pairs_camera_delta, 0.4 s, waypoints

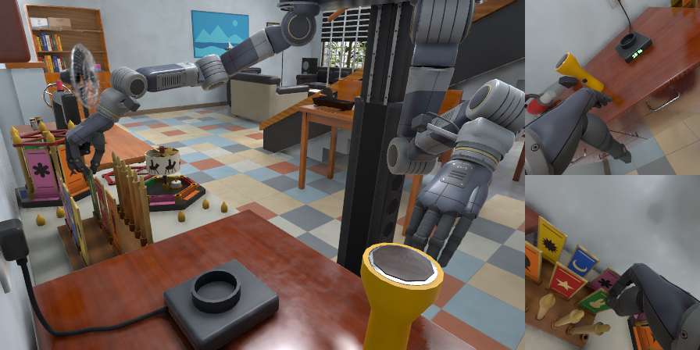R -425 -13 781, -7 94 33, -78 16 -61, 0, tips 15 40 124, 16 53 125, 6 53 125, -10 40 61, -21 41 55. L 264 111 508, -1 93 37, 78 -23 59, 96, tips 15 12 123, 21 -106 124, 4 -106 125, -13 -107 122, -28 -104 102. Base. Camera 1181, 1 -93 -37

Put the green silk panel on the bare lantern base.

R: position x=+2 y=-42 z=-6 rotation rx=-0.1 ry=+2.3 rz=+0.9 thumb thumb_x=+5 thumb_y=+33 thumb_z=-18 index index_x=+4 index_y=-17 index_z=-8 middle middle_x=-1 middle_y=-17 middle_z=-9 ring ring_x=+0 ring_y=+1 ring_z=-4 little little_x=+0 little_y=+0 little_z=-3 | L: position x=+0 y=+0 z=+0 | base forward=+0 left=+0 turn_left=+0.0
